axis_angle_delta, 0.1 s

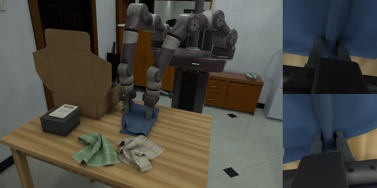R 464 -185 17, -2 5 -100, 99 12 -1, 28. L 452 -60 17, 1 -5 -100, -99 -11 -1, 28. Base. Camera 1231 273 510, -82 -41 -41, -46 89 4

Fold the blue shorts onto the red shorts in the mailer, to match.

right position: 0.0 0.0 -0.2; gripper: 2.0
left position: -0.1 0.1 -0.3; rotation: 0.58 0.81 0.03 0.1; gripper: 2.0
base: 0.0 0.0 0.0
